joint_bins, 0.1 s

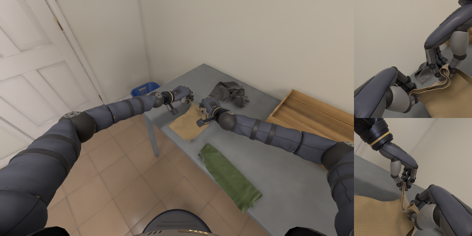R joints 55 44 -80 101 0 -43 77, 629 -134 90, 44 12 -89, 86 22 46, 0, tips 15 43 123, 21 57 126, 4 53 125, -13 49 121, -28 51 109. L joints 67 16 -90 59 -40 7 112, 695 -71 98, 34 -45 -83, -50 66 -56, 0, tips 16 -41 123, 21 -55 126, 4 -51 124, -13 -48 122, -27 -50 109. Torso joints 717. Base. Head 0 50. Camera 128 -1 624, 64 0 -77, 0 -100 0

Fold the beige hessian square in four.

121 126 130 130 117 123 133 0 128 128 128 128 128 128 128 128 128 128 128 128 128 128 128 119 133 136 135 127 127 121 0 128 128 128 128 128 128 128 128 128 128 128 128 128 128 128 128 128 128 128 128 128
